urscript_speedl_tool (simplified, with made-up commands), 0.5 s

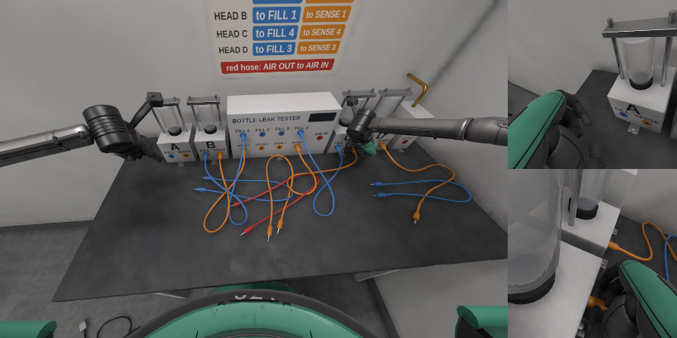R 375 480 482, -11 94 32, 99 9 8, 0, tips 12 37 104, 18 57 108, 7 45 62, -10 43 56, -22 42 51. L -292 372 355, 16 96 22, 81 0 -58, 14, tips 17 -27 107, 17 -67 108, 6 -44 74, -10 -40 66, -21 -39 59. Base. Head 0 47. Camera 1351, 0 77 63, 100 0 0

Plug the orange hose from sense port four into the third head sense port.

right: speedl(in_tool([-0.019, 0.005, -0.010, 0.00, 0.00, 0.00]), a=5)
right: rq_move(255)
right: set_thumb([0.000, 0.000, 0.000])
right: set_index([0.000, 0.000, 0.000])
right: set_middle([0.000, 0.000, 0.000])
right: set_ring([0.000, 0.000, 0.000])
right: set_little([0.000, 0.000, 0.000])
left: speedl(in_tool([0.000, 0.000, 0.000, 0.00, 0.00, 0.00]), a=5)
left: rq_move(218)
left: set_thumb([0.000, 0.000, 0.000])
left: set_index([0.000, 0.000, 0.000])
left: set_middle([0.000, 0.000, 0.000])
left: set_ring([0.000, 0.000, 0.000])
left: set_little([0.000, 0.000, 0.000])
set_base([0.000, 0.000, 0.002])
set_head([0.00, 0.00])
